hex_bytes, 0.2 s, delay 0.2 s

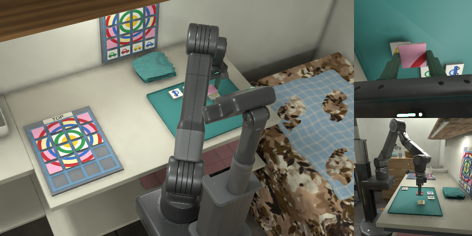R 240 1397 1462, 0 100 0, -87 0 -49, 50. Base. Camera 1473, 5 74 68, 100 -7 0

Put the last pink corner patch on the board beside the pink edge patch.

84EA51800800800800935800800800
